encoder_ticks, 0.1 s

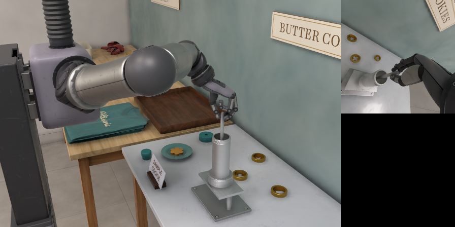R joints 142 65 45 135 70 80 -87, 430 -201 1086, 0 0 -100, 90 -44 0, 5, tips 13 30 104, 20 47 105, 5 48 104, -9 35 51. Torso joints 837. Base. Camera -6 -982 1488, 31 86 -40, 93 -36 -3
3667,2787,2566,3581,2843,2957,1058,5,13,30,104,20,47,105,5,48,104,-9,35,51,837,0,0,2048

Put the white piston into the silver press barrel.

3630,2784,2538,3591,2786,2930,1096,0,14,33,103,19,44,104,5,49,104,-9,35,51,837,0,0,2048
